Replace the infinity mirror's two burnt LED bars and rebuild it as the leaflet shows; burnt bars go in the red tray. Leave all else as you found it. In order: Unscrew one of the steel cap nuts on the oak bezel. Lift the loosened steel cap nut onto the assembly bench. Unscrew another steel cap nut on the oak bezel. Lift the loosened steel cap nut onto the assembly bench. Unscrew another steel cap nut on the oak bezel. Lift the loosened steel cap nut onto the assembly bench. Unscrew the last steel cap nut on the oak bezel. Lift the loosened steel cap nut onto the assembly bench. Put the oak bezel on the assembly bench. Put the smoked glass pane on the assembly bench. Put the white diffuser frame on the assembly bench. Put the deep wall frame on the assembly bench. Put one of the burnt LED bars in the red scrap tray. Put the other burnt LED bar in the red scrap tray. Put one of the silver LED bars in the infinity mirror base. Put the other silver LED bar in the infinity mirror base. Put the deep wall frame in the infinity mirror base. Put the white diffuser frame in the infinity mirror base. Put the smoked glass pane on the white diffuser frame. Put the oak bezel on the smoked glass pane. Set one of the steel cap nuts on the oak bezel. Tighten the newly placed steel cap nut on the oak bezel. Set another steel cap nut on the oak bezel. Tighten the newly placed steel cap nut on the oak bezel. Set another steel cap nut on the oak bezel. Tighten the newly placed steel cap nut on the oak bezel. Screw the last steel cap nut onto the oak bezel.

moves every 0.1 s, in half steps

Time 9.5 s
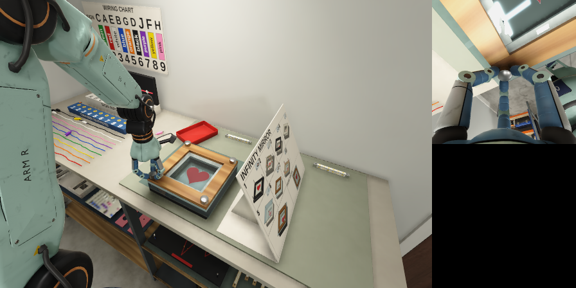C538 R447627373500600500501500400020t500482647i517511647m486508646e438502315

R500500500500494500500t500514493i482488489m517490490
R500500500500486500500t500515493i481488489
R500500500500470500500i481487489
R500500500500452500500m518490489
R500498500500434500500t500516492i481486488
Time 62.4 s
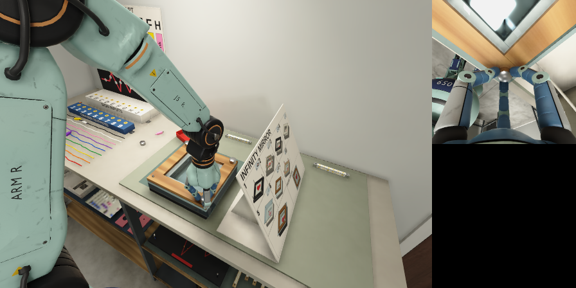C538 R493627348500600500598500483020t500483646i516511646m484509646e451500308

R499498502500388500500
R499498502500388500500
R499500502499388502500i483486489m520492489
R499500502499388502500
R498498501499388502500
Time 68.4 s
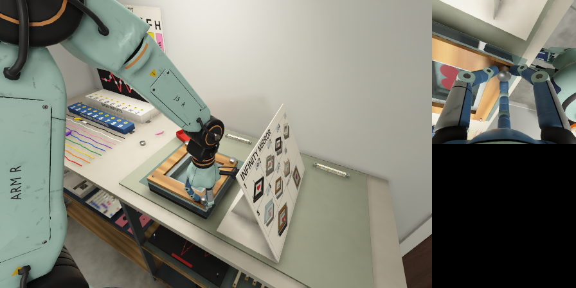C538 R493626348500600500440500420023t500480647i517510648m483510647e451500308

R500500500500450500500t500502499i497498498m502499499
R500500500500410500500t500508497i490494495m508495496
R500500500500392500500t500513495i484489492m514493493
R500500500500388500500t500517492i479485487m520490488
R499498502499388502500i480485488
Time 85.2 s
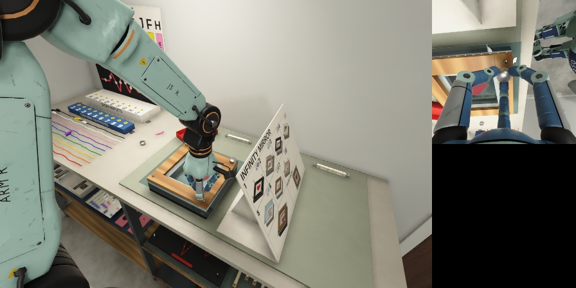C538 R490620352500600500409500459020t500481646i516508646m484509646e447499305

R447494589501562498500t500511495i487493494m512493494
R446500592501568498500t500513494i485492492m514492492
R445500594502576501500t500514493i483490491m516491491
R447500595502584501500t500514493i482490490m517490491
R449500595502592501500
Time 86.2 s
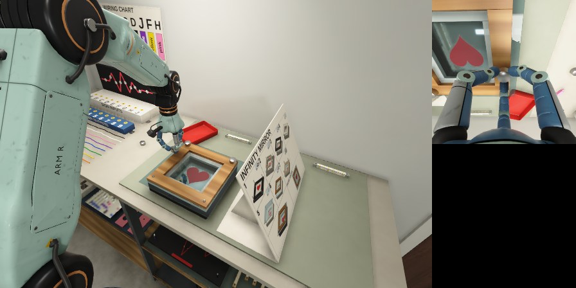C538 R460620403500600499457501590020t500482646i516509646m484510646e444513332

R451534590502582501500
R453542588502578499500
R457552583502570499500
R462562572502564501500
R475566549504552501500
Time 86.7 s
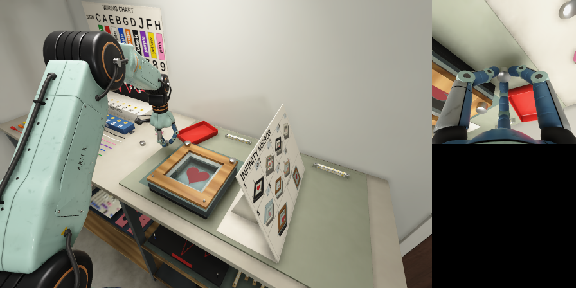C538 R448632426500600498525501597020t500482646i516509646m484510646e440531350

R488566528504538499500
R497552510502520499500
R501536502502506501500
R502518501t500512494i485491491m514491492
Rt500509496i488493494m511492494
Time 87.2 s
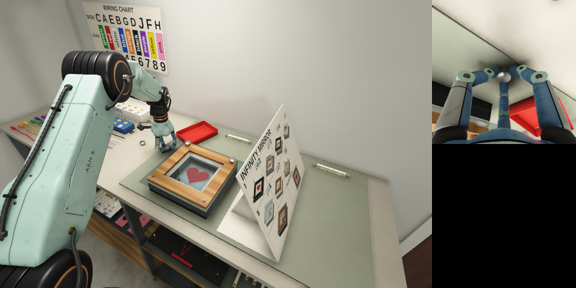C538 R446644430500600500542500591020t500482646i515509646m484509646e440539355

Rt500511495i486492493m513492493
Rt500513494i484491491m515491492
Rt500510495i487493493m512493493
R501504498500498500500t500503498i496497498m504497498
Rt500499500i501500500m499500500
R500502500t500497500i503501500m497501500
Rt500495500i504502500m496502500
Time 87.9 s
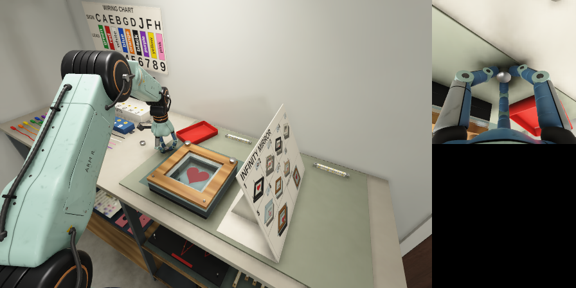C538 R446644430500600500542500591024t500480646i517509646m482510646e440538355

Rt500493500i507504500m494504500
Rt500492501i508505501m493504501
R502498499t500495501i506504501m495503501
R502480499t500497501
R502458499500504500500t500506499i492496498m508496498
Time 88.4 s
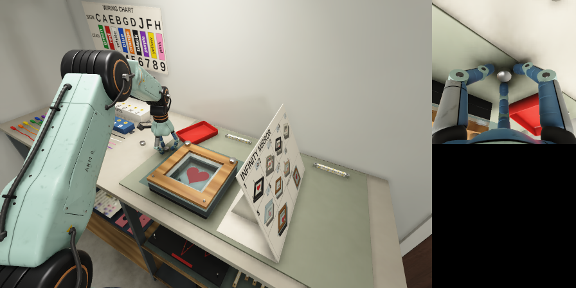C538 R446642429500600500542500591040t500472646i524514646m476514646e440537354

R514434489500530500500t500513496i484491494m516491494
R527420479500562500500t500502500i499499500m501499500
R546420466500582500500i504503502
R561426457500592500500
R574440453498602499500t500498501i503502502
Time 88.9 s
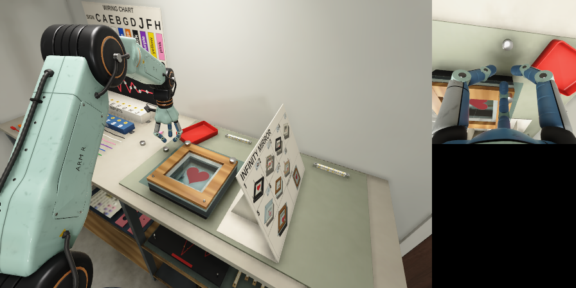C538 R455623422500600501585500553031t500476646i520512646m480511646e444524345

R581456453498608499500
R584470456500612500500
R585478458501614498500
R585488460499612498500
R587492461499612498500
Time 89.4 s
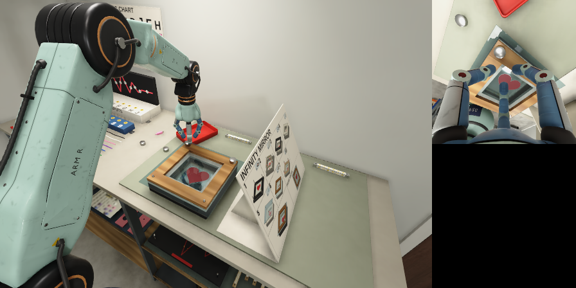C538 R478615411500600500589500453034t500475647i521513647m479512646e452518336

R589494461501614498500
R590496462501612498500
R593496461501608498500
R598496458501608498500
R595502459498598499500
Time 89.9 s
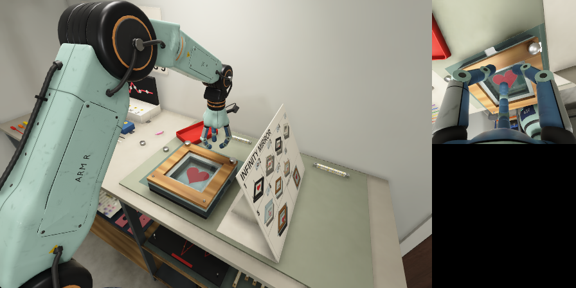C538 R504614400500600501503501400034t500475647i521513647m479512646e462517332

R589512461498586499500
R560526474499566498500
R531534486501544498500
R510526495501522498500
hold
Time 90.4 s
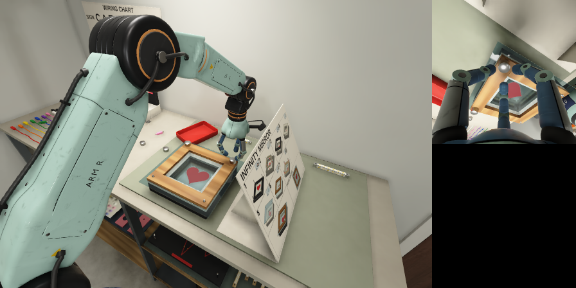C538 R518619394500600500451500413034t500475647i521513647m479512646e469521332

hold
R500500500500500500500
R500502500i499499500
R500514500t500504499i494496498m505498499
R498526499t500502500i499499500m501500501
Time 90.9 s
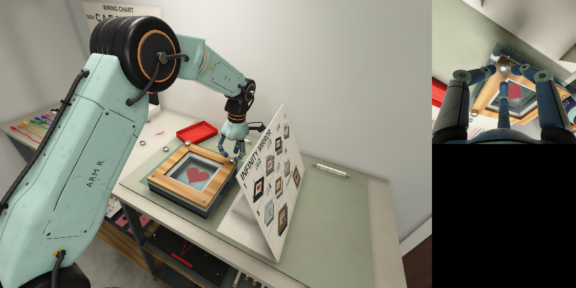C538 R518622394500600500451500413029t500477646i519511646m480511646e469521333

R498532499t500505498i493496497m506497498
R500530500t500500501i502501501m499500501
R500520500t500499501
hold
hold
hold
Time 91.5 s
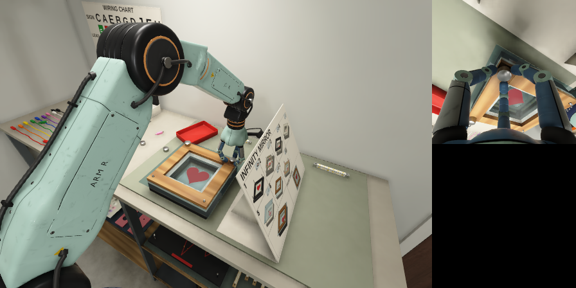C538 R517627394500600500451500413029t500477647i520511647m480511647e470523334

Rt500506500i495497500m505498500
hold
Rt500506500i495497500m505497500
Rt500500499i499500499m505497500
Rt500503498i497498498m502499499
Rt500511495i487492493m510494494
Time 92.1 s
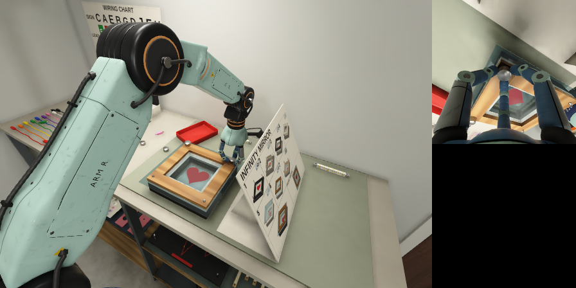C538 R517627394500600500451500413023t500480647i518511647m485509647e470523334

Rt500518492i478487488m518489488
hold
Ri480488489m517490490
R500498500500494500500
R500498500500486500500m517491490
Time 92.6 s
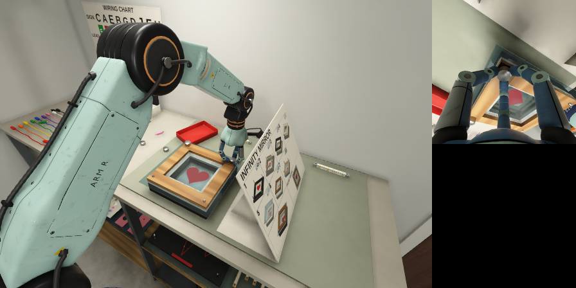C538 R517627394500600500453500412020t500482647i516510647m486508646e470523334

R500498500500470500500
R500498500500452500500
R500498500500436500500i481486489
R500498500500432500500
R500498500500456500500
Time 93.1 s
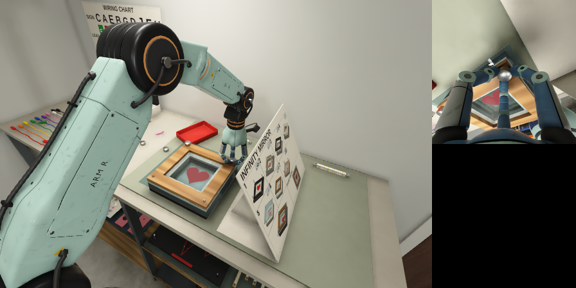C538 R518627394500600500498500400020t500482647i516510647m486508646e470523334

R500498500500484500500
hold
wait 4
R499496502
hold
Ri481485488m518491490
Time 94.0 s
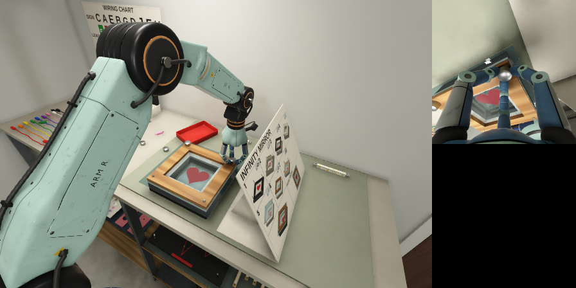C538 R518627394500600500505500400020t500482647i517510647m486508646e470523334

Rt500517492i478484486m520490488
Rt500519491i476482484m523488486
R500498500500488500500t500519490m523488485
R500498500500466500500t500518491i477483485m522488486
R500496500499436502500t500517491i478484485m521489487
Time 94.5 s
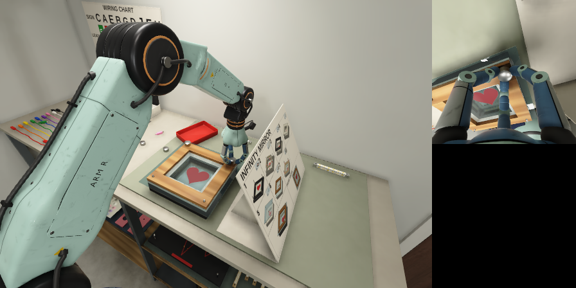C538 R517627394500600500523500403019t500483647i517510647m486509646e470523334

R500496500499408502500t500517492i478484486
R500498500499394502500t500516492i479484486m520489488
R499496502500386500500i479484487
R499496502500384500500m520490488
R499498502499386502500i480484487m520490488
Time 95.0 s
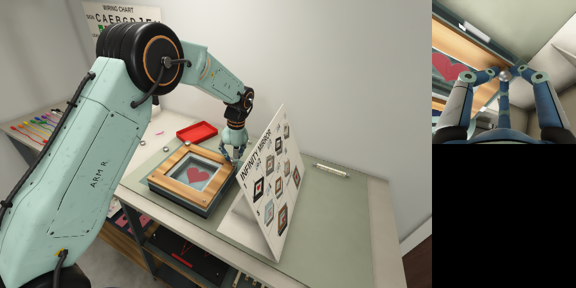C538 R518627393500600500595500468020t500483647i517510647m486509647e470523334

R499498504499386502500
R499498504499384502500t500515493
R497498503499384502500
R497498503499386502500
R495498503499384502500
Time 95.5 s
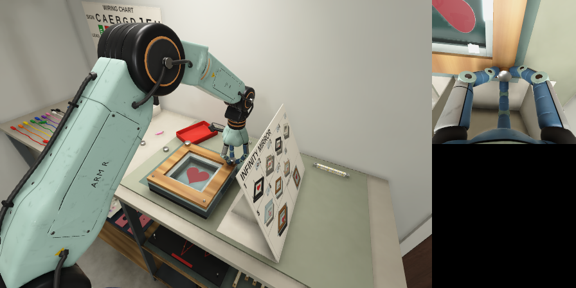C538 R518627393500600500573500568020t500482647i516510647m485508647e471523334

R495498503499384502500
R495498503499386502500
R496498501499386502500
R494498500499386502500
R494498500499384502500
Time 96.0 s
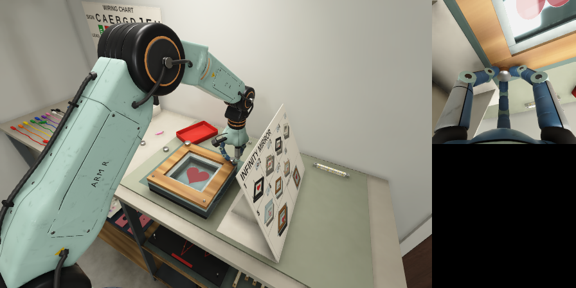C538 R518626394500600500474500597020t500482647i516510647m485508647e471523334

R494498500499386502500
R494498498499386502500i482484488m521493488
R494498498498386501500
R496498499498386501500
R496498499499388502500
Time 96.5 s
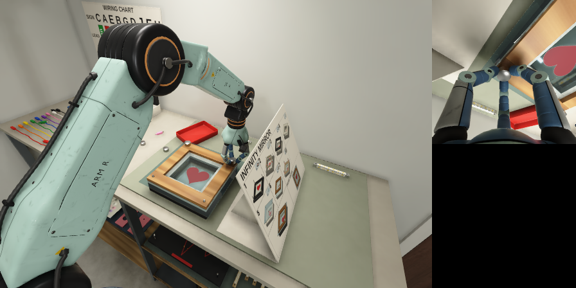C538 R518626394500600500403500523020t500482647i517509647m486508646e471523334

R497498497499386502500
R497498497499386502500
R497498497499384502500
R499496498500412500500
R499496498500456500500
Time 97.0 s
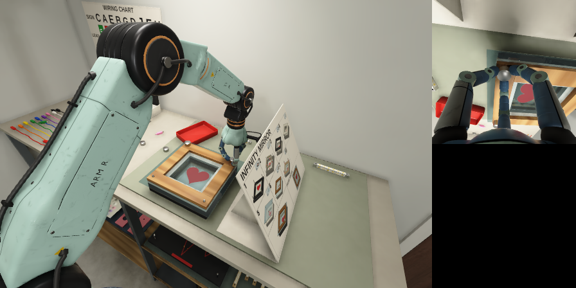C538 R518626394500600500423500436020t500482647i517509647m487508646e470523334

hold
Rt500517492i480486487m518492490
hold
R501498498500502500500t500509496i489493494m510496495
R501498498500506500500t500499500i500499500m501500500
R501498498500530500500t500498500i502501500m498501500
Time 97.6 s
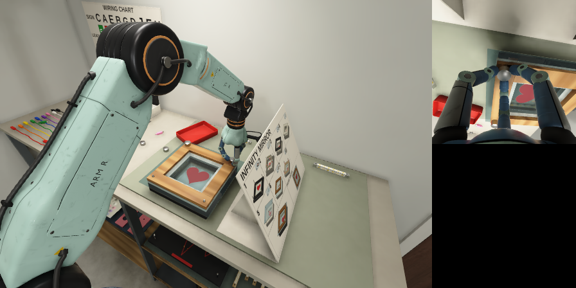C538 R517626394500600500421500438022t500480648i518509648m485509647e470523334

R501498498500572500500t500496500i503502500m497502500
R500498500500602500500t500496499i503502499m497502499
R500500500501610498500i503502500
R500502500499610498500t500499500m498501500
R498500499500612500500i500501500m498501501
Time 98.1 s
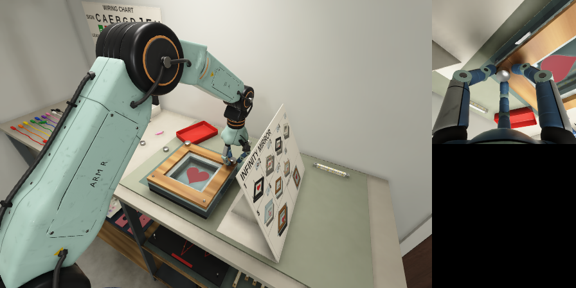C538 R518626394500600500404500528031t500476647i522511647m482511646e470523334

R500500500500612500500t500501500i499500500
R500500500501612498500
R500500500501612498500i499500499m499500500
R500500500501612498500
R500500500500614500500
